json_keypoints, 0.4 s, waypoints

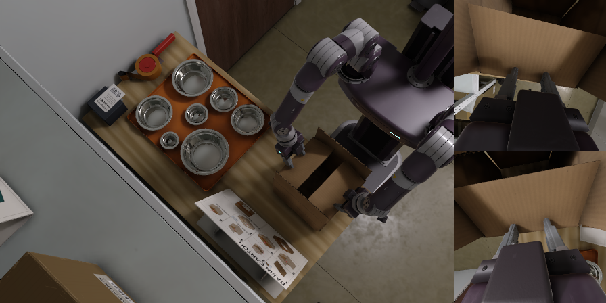R 424 -138 1070, 0 37 -93, 100 1 1, 55. L 427 87 1064, -1 -36 -93, -100 1 0, 50. Base. Camera 860 86 2649, -17 -25 -95, -69 72 -7
{"right": {"points": [423.7, -182.1, 1181.3, 386.6, -138.5, 1069.4, 461.6, -137.6, 1070.0]}, "left": {"points": [427.6, 130.2, 1175.8, 391.9, 87.4, 1063.9, 462.0, 86.7, 1063.8]}, "base": [0.0, 0.0, 0.000]}

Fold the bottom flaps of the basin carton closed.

{"right": {"points": [424.7, -189.2, 1223.5, 388.8, -150.8, 1109.3, 459.7, -129.0, 1118.8]}, "left": {"points": [428.2, 127.5, 1170.3, 392.0, 84.4, 1058.7, 462.2, 83.1, 1058.5]}, "base": [0.5, 0.4, -0.001]}
